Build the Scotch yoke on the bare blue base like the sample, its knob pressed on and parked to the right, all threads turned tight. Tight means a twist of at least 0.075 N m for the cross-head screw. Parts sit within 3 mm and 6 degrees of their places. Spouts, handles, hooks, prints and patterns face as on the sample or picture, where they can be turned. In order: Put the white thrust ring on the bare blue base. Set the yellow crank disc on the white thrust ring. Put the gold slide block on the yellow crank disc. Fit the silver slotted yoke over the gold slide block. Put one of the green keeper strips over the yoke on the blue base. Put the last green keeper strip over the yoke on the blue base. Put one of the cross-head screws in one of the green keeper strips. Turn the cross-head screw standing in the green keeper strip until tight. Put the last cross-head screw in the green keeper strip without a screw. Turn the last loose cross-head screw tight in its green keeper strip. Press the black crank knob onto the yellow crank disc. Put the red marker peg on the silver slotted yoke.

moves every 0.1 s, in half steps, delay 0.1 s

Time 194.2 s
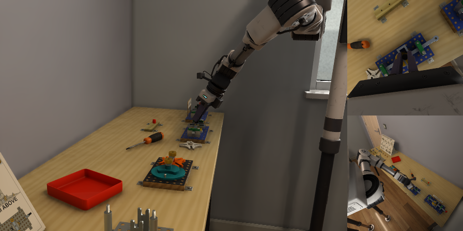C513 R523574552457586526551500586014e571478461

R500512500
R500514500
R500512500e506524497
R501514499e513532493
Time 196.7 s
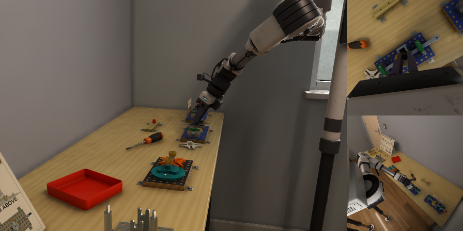C513 R523576552457586526552500586014e574484460

hold
R500500500499500499518
hold
hold
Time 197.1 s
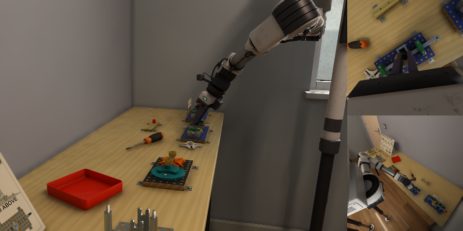C513 R523576552457587526551500586014e574484460

hold
hold
R501502499
hold
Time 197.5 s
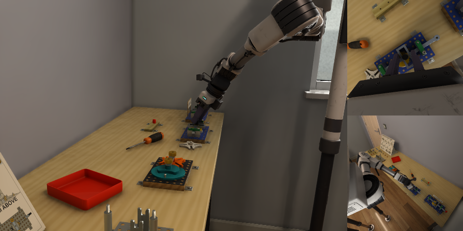C513 R523576552457587526551500586032e574483460

hold
hold
R499484501
R494470503500498500500e496470501
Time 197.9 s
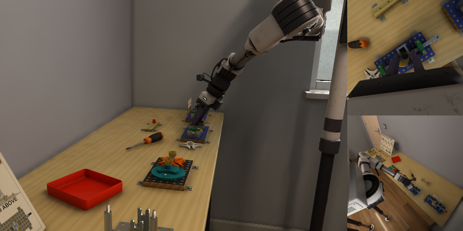C513 R523576552457587525551500586032e574484460

R473470516500494500500e472478515
R448478533500490500500e444498532
R429488545499486499500e426510542
R419496549500482497500e417518557
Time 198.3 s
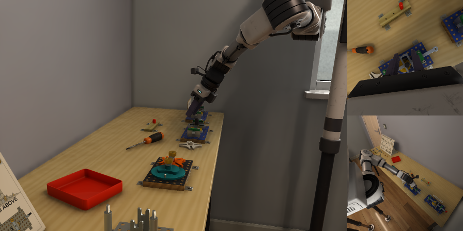C513 R516570556456587523547500588032e568480463

R415504554500482497500
R415510554499482499500
R416516552499482499500
R419520552499482499500
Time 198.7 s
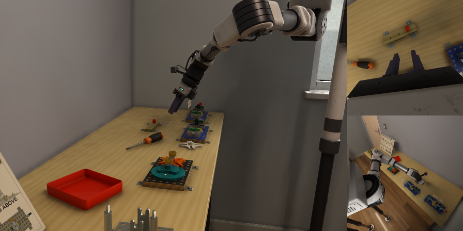C513 R498572567456588517535500594032e551485475

R426526548500484497500e445526566
R434528542500486497500
R451522531500490500500
R468514519500494500500
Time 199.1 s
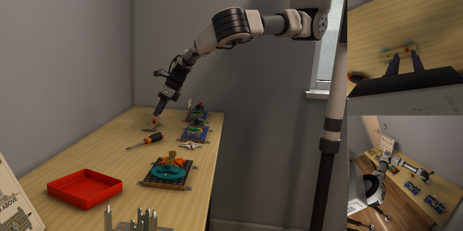C513 R483577577456589511524500597032e539491490

R483508509
hold
hold
hold
hold
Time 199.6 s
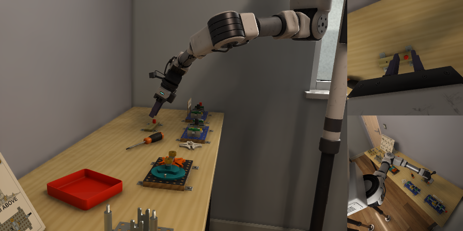C513 R480578579456589511523500597032e537493494

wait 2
R501512499499498501500
R504524499499496501500
R504528499
R503524500
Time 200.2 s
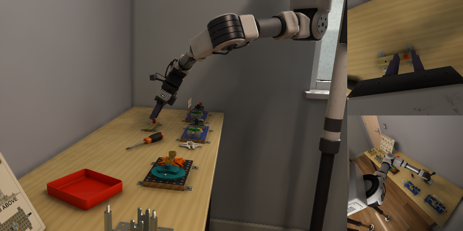C513 R481582579455589509521500598032e537495494

R500514500
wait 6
R500500500500500500468
hold
hold
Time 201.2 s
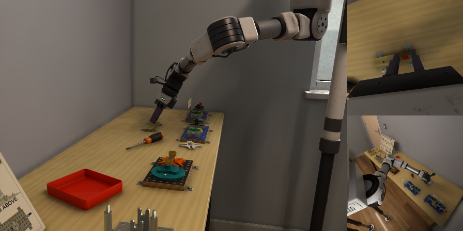C513 R481584579455589509521500598032e537497494

hold
hold
hold
hold
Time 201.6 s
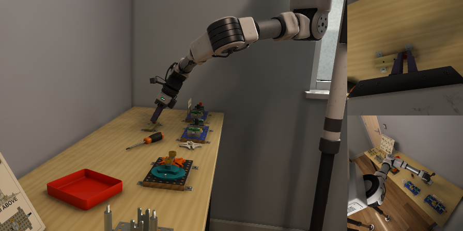C513 R481584579455589509521500598012e537497494

hold
R500482500
R506462500
R532452498500502500500
R562452496500506500500
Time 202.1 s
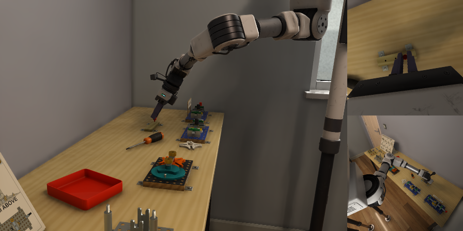C513 R482579579455589509521500598012e537495494

R589462494500508500500e522472466
R605474495500508500500e523476464
R613486495499510499500
R612492494499510499500
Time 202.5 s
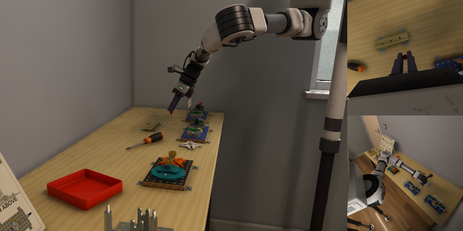C513 R501572577455589512527500596012e541489487

R607502493499510499500
R600508494501508499500
R576510496501506499500
R549508498500504500500
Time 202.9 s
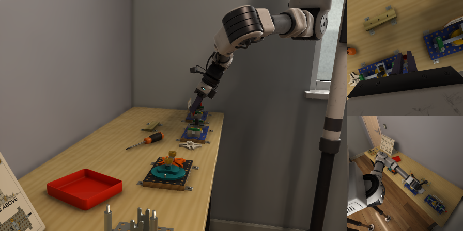C513 R521572576457589515533500595012e546491481

R525506500
hold
hold
hold
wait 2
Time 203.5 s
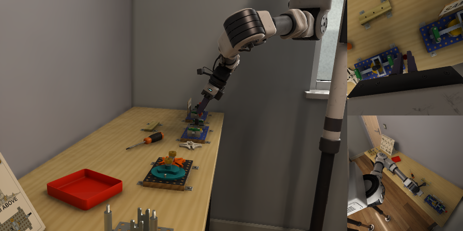C513 R527573576457589515534500594012e547493480

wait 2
R499506499e497496503
R499512496
R500516497
R500514500
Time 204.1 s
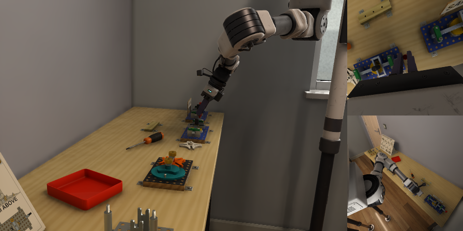C513 R527574575457589515534501594012e547492480

hold
hold
hold
R500504500
R500510500
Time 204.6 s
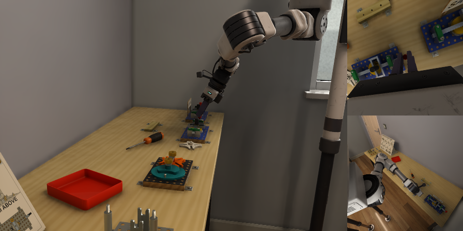C513 R527576575457589515534500594012e547494480

hold
hold
R500500500
hold
R500500500500500500518
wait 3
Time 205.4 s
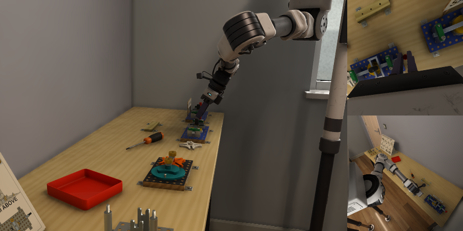C513 R527577575457589515534500594012e547495481

hold
hold
hold
hold
R500484500
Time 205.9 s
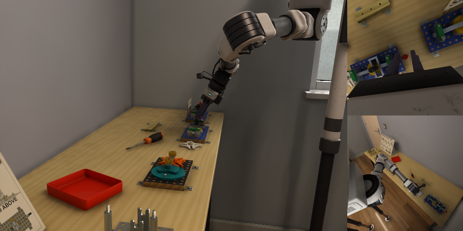C513 R527577575457589515534500594030e547495481

R499466501
R492442503
R485426504
R479418507
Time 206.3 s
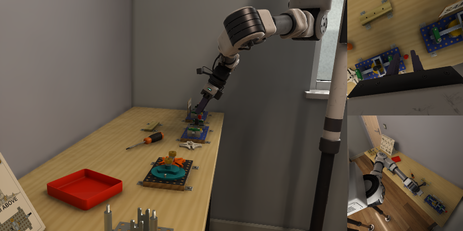C513 R526570575457589515534500594030e547490480

R480420509e497436506
R485438507
R489458506
R493480502
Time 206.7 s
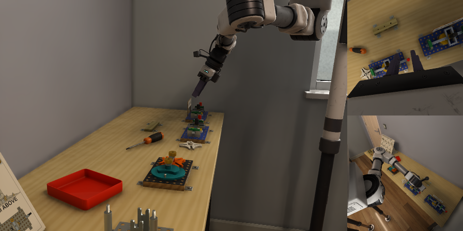C513 R523556577457589515534501594030e547478480

hold
hold
hold
hold
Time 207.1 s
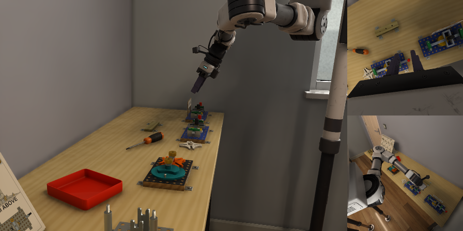C513 R522552577457589515534500594030e547477480

hold
hold
hold
hold
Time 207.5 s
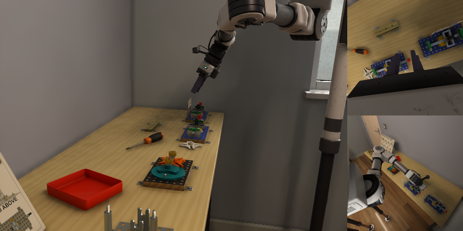C513 R522552577457589515534500594030e547477480

hold
hold
hold
hold
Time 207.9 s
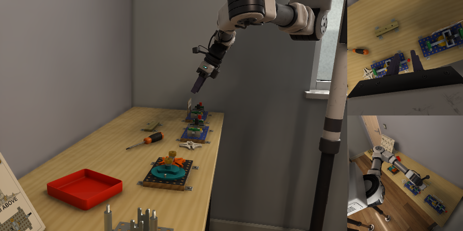C513 R522552577457589515534500594030e547477480

done
